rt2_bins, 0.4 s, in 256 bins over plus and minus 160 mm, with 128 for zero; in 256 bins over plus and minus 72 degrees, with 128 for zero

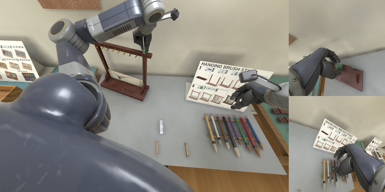R 443 -160 340, -1 0 -100, 100 0 -1, 28, tips 15 25 125, 24 68 126, 6 68 126, -10 40 66, -22 39 60. L 507 308 371, 0 0 -100, -63 -77 0, 21, tips 15 -29 125, 24 -65 125, 6 -66 125, -10 -40 66, -21 -39 60. Base. Head 34 57. Camera 93 38 675, 45 30 -84, 55 -83 0

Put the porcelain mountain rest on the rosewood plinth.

0 128 128 128 128 128 128 181 128 128 128 128 128 128 128 128 128 128 128 128 128 128 128 128 128 128 128 128 128 242 128 121 126 128 129 128 128 129 127 128 128 126 128 128 126 128 128 128 128 128
